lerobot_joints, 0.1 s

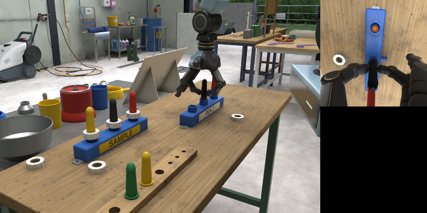R joints 49 31 8 126 -11 23 -13, 440 -345 87, 0 0 -100, 94 -33 0, 21, tips 0 -24 157, 30 97 176, 0 19 160, -30 108 170. Torso joints 564. Base. Camera 349 837 425, 21 -93 -31, -98 -22 0
{"j1.pos": 49.3, "j2.pos": 31.1, "j3.pos": 8.2, "j4.pos": 126.2, "j5.pos": -10.5, "j6.pos": 23.3, "j7.pos": -13.3, "grip.pos": 13, "thumb_x.pos": 0.0, "thumb_y.pos": -24.4, "thumb_z.pos": 157.0, "index_x.pos": 30.3, "index_y.pos": 97.4, "index_z.pos": 175.6, "middle_x.pos": 0.0, "middle_y.pos": 19.5, "middle_z.pos": 159.6, "ring_x.pos": -30.3, "ring_y.pos": 107.7, "ring_z.pos": 170.5, "t1.pos": 564.2, "forward.pos": 0.0, "left.pos": 0.0, "turn_left.pos": 0.0}

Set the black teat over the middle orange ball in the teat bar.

{"j1.pos": 49.3, "j2.pos": 31.1, "j3.pos": 8.2, "j4.pos": 126.2, "j5.pos": -10.5, "j6.pos": 23.3, "j7.pos": -13.2, "grip.pos": 29, "thumb_x.pos": 0.0, "thumb_y.pos": -37.3, "thumb_z.pos": 159.0, "index_x.pos": 30.3, "index_y.pos": 117.4, "index_z.pos": 162.6, "middle_x.pos": 0.0, "middle_y.pos": 33.5, "middle_z.pos": 159.5, "ring_x.pos": -30.3, "ring_y.pos": 118.7, "ring_z.pos": 162.5, "t1.pos": 564.1, "forward.pos": 0.1, "left.pos": 0.0, "turn_left.pos": 0.0}
